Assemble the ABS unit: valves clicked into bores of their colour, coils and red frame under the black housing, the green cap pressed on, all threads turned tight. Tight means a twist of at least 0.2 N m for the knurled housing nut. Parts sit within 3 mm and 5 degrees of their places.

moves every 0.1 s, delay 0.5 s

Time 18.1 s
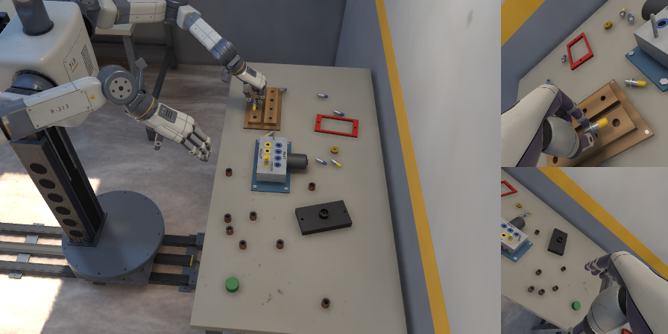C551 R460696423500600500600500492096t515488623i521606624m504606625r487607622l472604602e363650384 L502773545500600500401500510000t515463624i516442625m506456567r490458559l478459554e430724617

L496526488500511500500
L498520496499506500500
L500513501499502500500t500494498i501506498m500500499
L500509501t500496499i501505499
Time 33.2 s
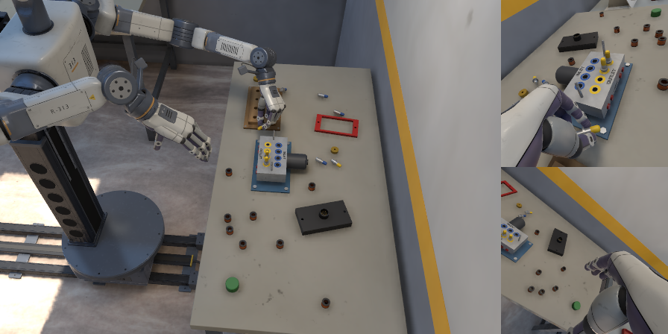C551 R460696423500600500600500492096t515488623i521606624m504606625r487607622l472604602e363650384 L508772518472593477436500577000t516464625i516442625m507456566r490459559l479460553e439733593

L501513499t500496499i500505499
L501509500m500500502r500501501l501500501
L500506500r500501502
Li501505498m500501503l501501502
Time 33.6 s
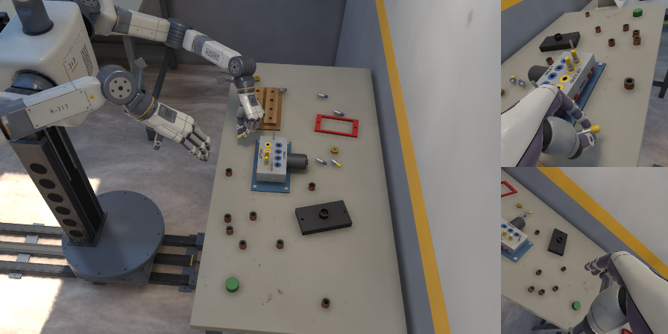C551 R460696424500600500600500492096t515488623i521606624m504606625r487607622l472604602e363650384 L492778512472593477436500577000t516463624i516442625m507455564r490458557l478459552e433739600

L500501500
hold
hold
L500500500t501496499i501504499r500500501
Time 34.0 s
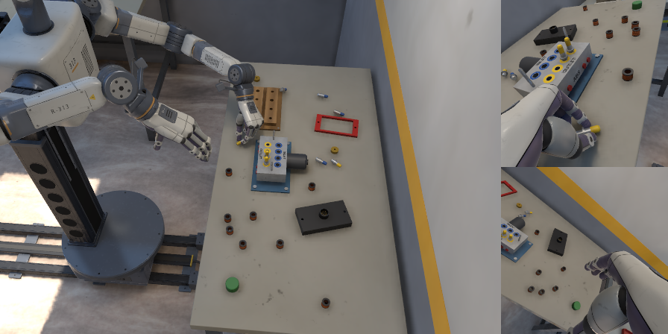C551 R460696423500600500600500492096t515488623i521606624m504606625r487607622l472604602e363650384 L492785512471593476437500577000t516464625i516442626m507455564r490457557l478459552e432742599

Lt500499500i500501500r500500501
Lt500501500i500499500r500500499
L500500500500500499500t500503500i500497500r500500499
L499500499504501494500t500505500i499495500
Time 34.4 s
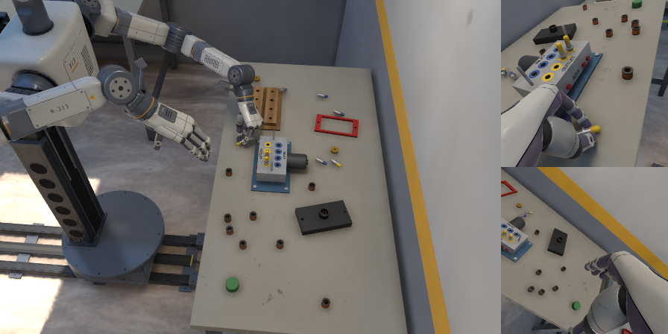C551 R460696424500600500600500492096t515488623i521606624m504606625r487607622l472604602e363650384 L492785512471593476436500577000t516464625i516442625m507456567r490458559l479460553e432742599

L498501498509501489500t500509500i499492500m500500502r500501503l500500502
L497500498512501485500t499510500i499495500r500502503l500501504
L497500498512500485500t499507500m500500502r500502504
L497501498512501484500m500500502r500501503l500501504
L497501497512501484500t499502500l500500502
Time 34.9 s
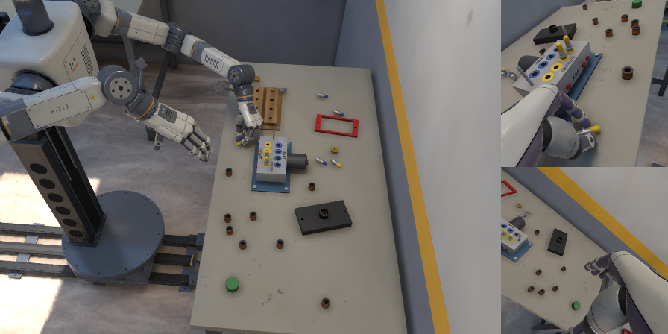C551 R460696423500600500600500492096t515488623i521606624m504606625r487607622l472604602e363650384 L492785512472593476436500577002t516465625i516441626m507456567r490458559l479460554e432742599

L497501498512501484500m499500502r500500502l500500502
L497502498512500485500t498501500m499500502r500500502
L498502498512501485500t498500500m500500502
L498503497512501485500m500500502l501500500
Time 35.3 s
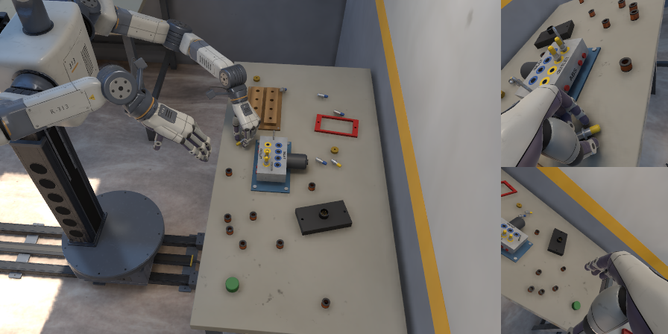C551 R460696423500600500600500492096t515488623i521606624m504606625r487607622l472604602e363650384 L492785512488599490437500578013t516473624i515434626m507456568r490460562l478461557e432740600

L498503497512501484500m500500502
L497503498512501484500t499499500m500500502e501503493
L497503498512501484500t500498500m500500502
L498503498512501485500
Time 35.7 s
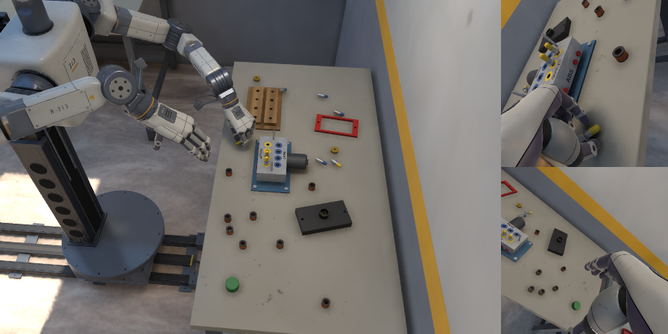C551 R460696423500600500600500492096t515488623i521606624m504606625r487607622l472604602e363650384 L491785512510599507438501579014t516474624i515434626m506457571r490460565l478461559e432740600

L497503497512501485500t501499500
L498503498512500485500t501499500
L498504498512500484500
L498504498512501484500
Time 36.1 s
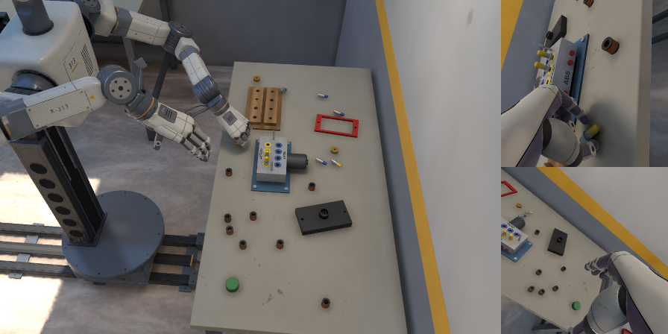C551 R460696423500600500600500492096t515488623i521606624m504606625r487607622l472604602e363650384 L491786511531592522439501580014t514474624i515434625m506457573r490460565l479461559e433741597

L498504499513501484500t501500500
L498505499512501486500
L499504499508500491500
L499502499503500496500
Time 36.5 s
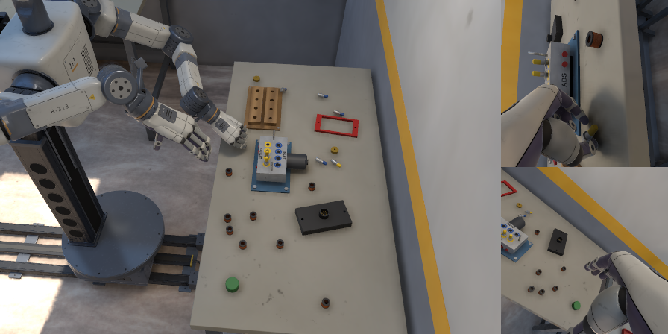C551 R460696423500600500600500492096t515488623i521606624m504606625r487607622l472604602e363650384 L491786511550579536440501580012t514473624i515434626m506457574r490460565l479461559e433744593

L500501500
hold
hold
Lt501500500
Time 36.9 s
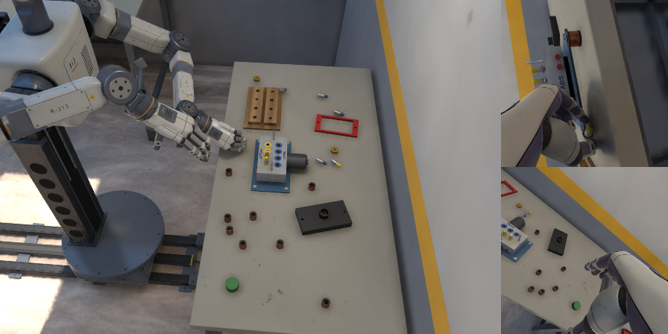C551 R460696423500600500600500492096t515488623i521606624m504606625r487607622l472604602e363650384 L491786511565559547441500581012t515472624i515434626m506457574r490460565l479461559e432746589

Le508490500
L500501500e517477499
Lt502500500e523466496
Le523463493
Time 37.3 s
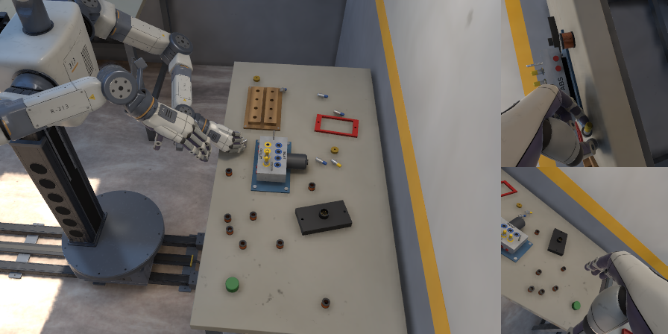C551 R460696424500600500600500492096t515488623i521606624m504606625r487607622l472604602e363650384 L491787510567556549441500581012t514472624i515434626m506457574r490460565l479461559e432747588

Le522462490
Le520462488
Li500501499e518462486
Le516462483
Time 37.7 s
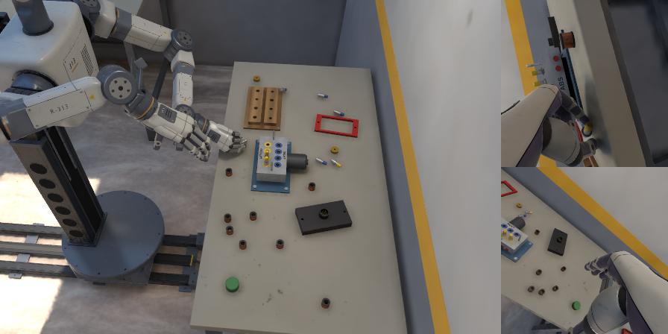C551 R460696424500600500600500492096t515488623i521606624m504606625r487607622l472604602e363650384 L491787511568555549442500581012t514472624i515434626m506457574r490460565l479461559e435743588

Le514462480
Le512462477
Lt502497500i501501500
Lt502493498i501505499m500500498r500499499l500500498
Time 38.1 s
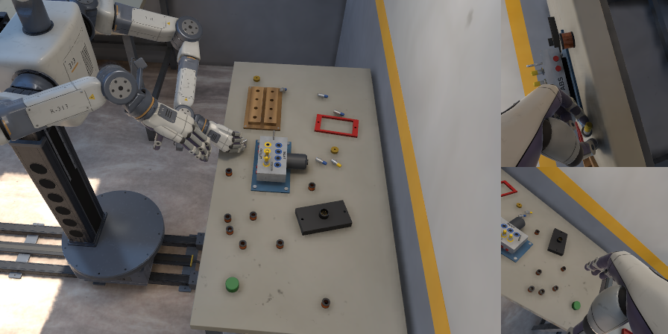C551 R460696423500600500600500492096t515488623i521606624m504606625r487607622l472604602e363650384 L491787511568555549442500581012t514472624i515434626m506457574r490460565l479461559e444728584

Lt501488497i501509498m500500497r500500497
Lm500500497l501500497
Lt501495499m500500497r500500497
Lt500502501i500500501m500500497r500500497l501499497
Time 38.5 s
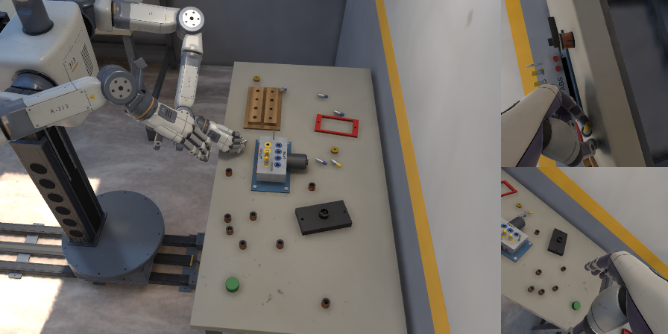C551 R460696423500600500600500492096t515488623i521606624m504606625r487607622l472604602e363650384 L491787511568555549442500581012t514472624i515435625m506457574r490460565l479461559e449713577

L500501500t500499500i500503499m500500497r500500497
L500501500501500499500t501496499i501505499m500500497r500500497l500500498
Lt501494498m500500497r500500497l500500498e498508504
L500501500500500501500t501493498i501506498m500500497l500500498
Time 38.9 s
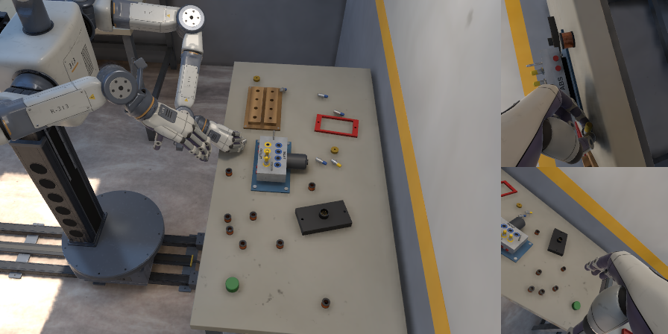C551 R460696424500600500600500492096t515488623i521606624m504606625r487607622l472604602e363650384 L491787511567556549441500581000t515463622i516440624m506457571r490460563l479461557e450711575

Lm500500497r499499498e498507508
Li501506498l500499499
Lm500499498l500499499
Li501507498r500499499
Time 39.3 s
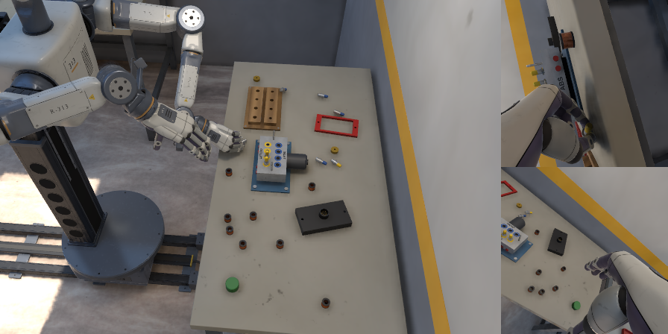C551 R460696423500600500600500492096t515488623i521606624m504606625r487607622l472604602e363650384 L491787510568555549441500581000t515464623i516441624m507456567r491460559l479460554e450711575

Lt500495499r500498499l500499499
Lm500499499
L500498500
L500494500499500500500
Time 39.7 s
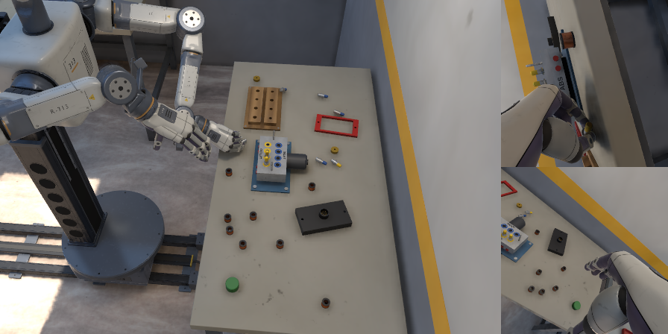C551 R460696424500600500600500492096t515488623i521606624m504606625r487607622l472604602e363650384 L491787511567556549441500581000t515463622i516441624m507456564r490460557l479459552e449714577

L501486501495500501500r500499499
L502478501490501503500t500497500i500503500
L501472502485501505500t500499500i500501500m500501502r500500501l500500501
L501469502482501506500i500501500m500501503r500501502l501501502e496482533
L502470502481501506500t500497499i500503499r500501503
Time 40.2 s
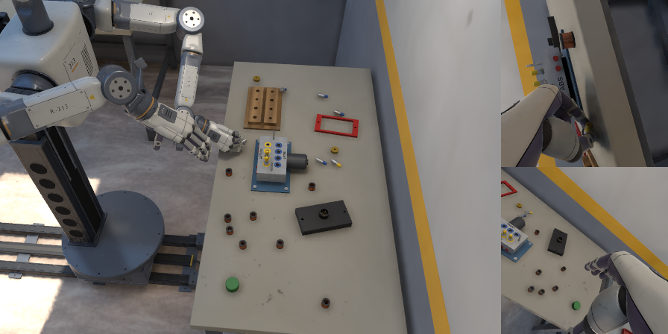C551 R460696423500600500600500492096t515488623i521606624m504606625r487607622l472604602e363650384 L490786511567556549441500581000t515463623i516441624m507455563r490458556l478458551e449714577

L504472500480501506500m500500502
L506476497480501506500l500500501
L510479495481501506500m500500501
L513484492481502506500
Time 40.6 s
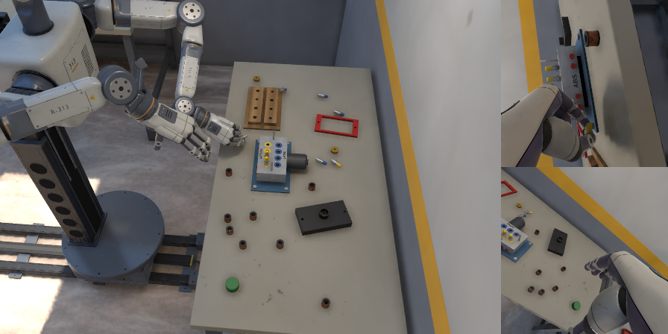C551 R460696423500600500600500492096t515488623i521606624m504606625r487607622l472604602e363650384 L491779511565564541442507581001t515464624i516441625m507455563r490457556l478458551e449710584

L517488490480502506500e494504513
L520493487480501506500e496508507
L522495485480501506500e497512503
L522498484481501506500
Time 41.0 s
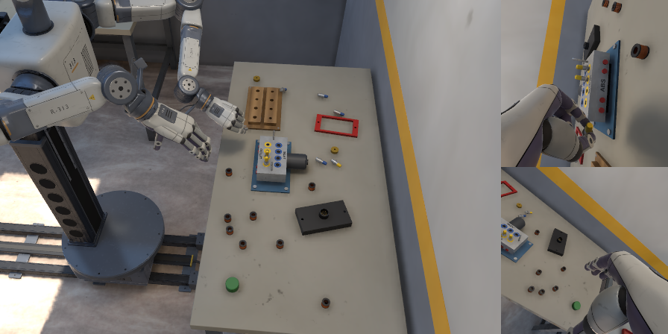C551 R460696423500600500600500492096t515488623i521606624m504606625r487607622l472604602e363650384 L492769510560577521442524577000t515464623i516441625m507456566r490458559l479459553e446706597

L522497485481501506500t501496499i501505499
L516498489479487507500t501495499i501506499m500500499r500500499l500500499
L508499495475468510500t501494498i501507498m500500498r500499498e496540484
L501500498473453513500t501492498i501507498m500499498l500499498e497545472
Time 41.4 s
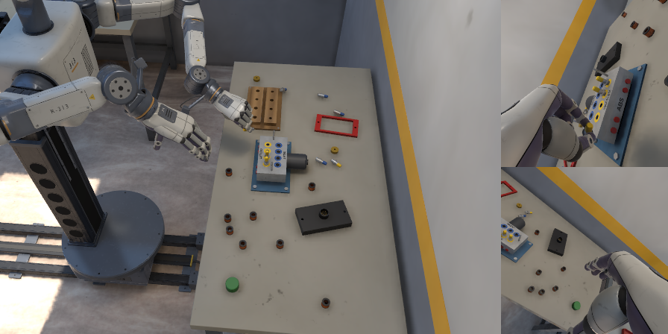C551 R460696424500600500600500492096t515488623i521606624m504606625r487607622l472604602e363650384 L498763505553585498440539570000t515464623i516441625m507456566r490458559l478459554e444707602

L499500499473449514500t500491497i501508497m500499498r500499498
L499500499473448515500e499536452
L500500500473448515500t500491497i501509497
L504500497476461512500t501491497
